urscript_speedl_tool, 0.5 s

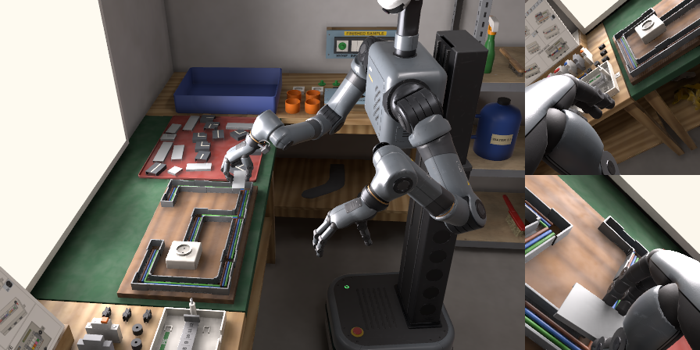R -116 954 1475, 0 100 2, -100 -1 4, 35, tips 16 18 123, 26 69 125, 6 70 124, -13 42 57. L 163 815 964, 0 100 0, 100 0 3, 96, tips 17 13 122, 29 -106 123, 6 -107 125, -18 -107 121. Base. Camera 1839, -2 54 84, 100 4 0

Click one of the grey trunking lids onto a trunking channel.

speedl(in_tool([0.111, -0.024, 0.011, 0.00, -0.01, 0.14]), a=5) # right
rq_move(202) # right
set_thumb([0.000, 0.000, 0.000]) # right
set_index([0.000, 0.000, 0.000]) # right
set_middle([0.000, 0.000, 0.000]) # right
set_ring([0.000, 0.000, 0.000]) # right
speedl(in_tool([0.000, -0.001, 0.000, 0.00, 0.00, 0.00]), a=5) # left
rq_move(0) # left
set_thumb([0.000, 0.000, 0.000]) # left
set_index([0.000, 0.000, 0.000]) # left
set_middle([0.000, 0.000, 0.000]) # left
set_ring([0.000, 0.000, 0.000]) # left
set_base([0.000, 0.000, 0.000])
